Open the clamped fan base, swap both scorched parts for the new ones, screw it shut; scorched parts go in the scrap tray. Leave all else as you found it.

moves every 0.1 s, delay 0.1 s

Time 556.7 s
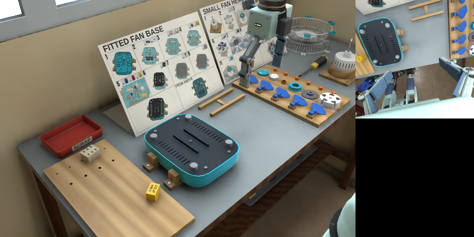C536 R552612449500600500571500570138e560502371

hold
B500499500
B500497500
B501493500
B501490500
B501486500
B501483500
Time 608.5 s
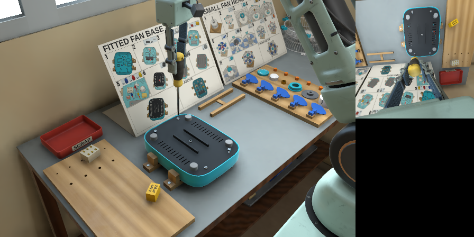C536 R497610464500600500438500422031e531512388

R500505500
R500503500
R501501500500500500500
hold
hold
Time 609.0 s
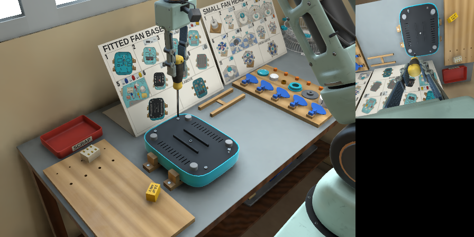C536 R497612464500600500433500425031e530513388

hold
R500500500
R500502501
R500505501
R500507500
R500505500
R500502500
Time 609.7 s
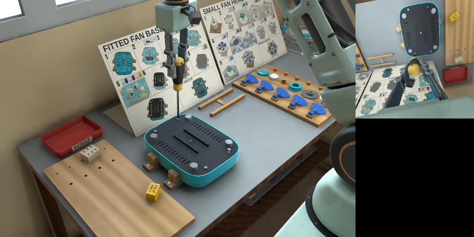C536 R497614464500600500433500425031e530514389

hold
hold
R500501500500476500500e508499505
R499502499500452500500
R500501499500442500500
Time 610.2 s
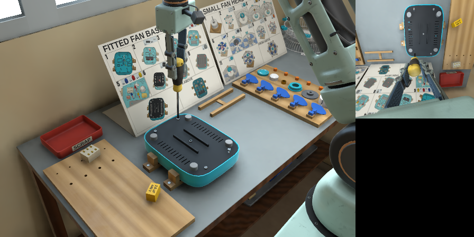C536 R496614464500600500453500412031e531514389

R500501499500441500500
R500501499500441500500
R500501500500441500500
R501501500500441500500
R501501500500443500500
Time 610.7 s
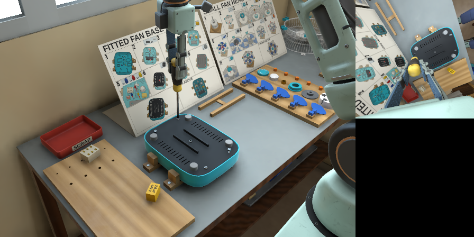C536 R496614464500600500565500424031e538513393

R501501500500443500500
R501501500501442499500e514500508
R501501500501441500500
R502501500501441500500
R502501501501443500500
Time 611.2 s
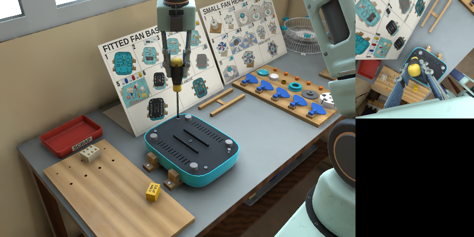C536 R497614463500600500599500511031e544513396

R501501501501442499500
R501501502501443499500
R501501502501441500500
R502501502501441500500
R501501502501441500500
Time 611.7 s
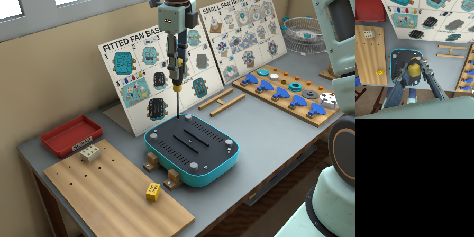C536 R497614463500600499537501593031e550514400

R500501502501441500500e514506510
R500501503501442500500
R500500503501443500500
R500499502501445501500
R500496502501466501500
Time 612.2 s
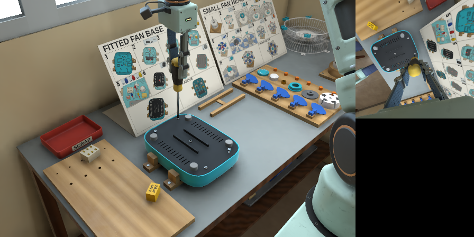C536 R497614464500600499429501571031e557518406

R500493501501491501500
R499494500501522500500
R500498498500545500500
R500500498500556500500
R500499499500557500500
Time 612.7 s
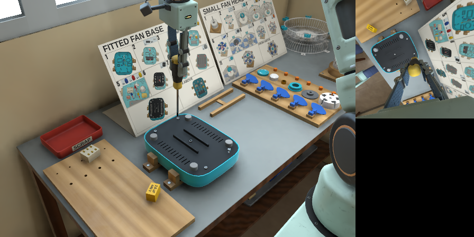C536 R498612464500600500456500590031e556516404

R499499499500559500500e490496493
R499500499500557500500
R500500499500558500500
R499500498500558500500
R499500499500558501500
